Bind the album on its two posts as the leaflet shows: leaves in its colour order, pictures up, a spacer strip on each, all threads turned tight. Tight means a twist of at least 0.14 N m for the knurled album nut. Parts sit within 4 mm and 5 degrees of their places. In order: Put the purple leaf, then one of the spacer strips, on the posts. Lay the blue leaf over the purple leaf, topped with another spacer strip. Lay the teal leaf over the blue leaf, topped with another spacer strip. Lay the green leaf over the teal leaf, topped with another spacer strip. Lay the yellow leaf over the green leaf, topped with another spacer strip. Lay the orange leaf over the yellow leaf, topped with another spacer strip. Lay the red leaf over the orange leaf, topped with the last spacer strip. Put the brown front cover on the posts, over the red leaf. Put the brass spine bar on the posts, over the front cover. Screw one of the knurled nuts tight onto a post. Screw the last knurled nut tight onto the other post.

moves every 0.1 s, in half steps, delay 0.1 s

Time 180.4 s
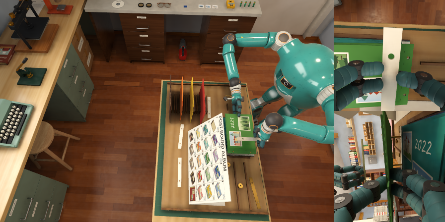C562 R612777394497504400501600504000t500491645i512507646m488507646e607750523 L623762349507600500495500400014t500517629i512486630m488486631e692711335

R500486503492500500500e502506504
L500500500
hold
hold
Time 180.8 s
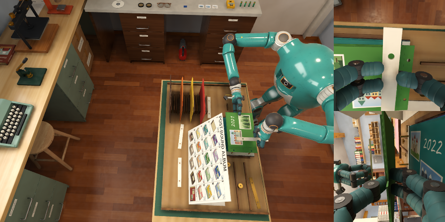C562 R612775395497501400501600501000t500491645i512507646m488507646e607750524 L623762349507600500496500400014t500517629i512486630m488486630e692711335

R504508498
R506516497
R504518498m500482491
R501514501
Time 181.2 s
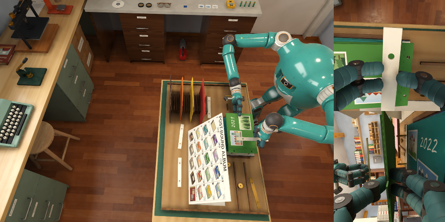C562 R613778394497501400501600501000t500491645i512507646m488507646e607752523 L623762349507600500496500400014t500517629i512486630m488486630e692711335

R500512500
R500512500503500500500
R500508497510500501500
R500502494514500499500
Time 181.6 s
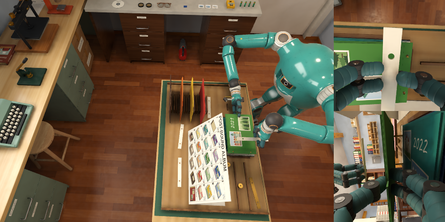C562 R613781394497504400501600504000t500491645i512507646m488507646e607752523 L623762349507600500495500400014t500517629i512486630m488486630e692711335

R500498494511500500500
hold
R500500500
hold
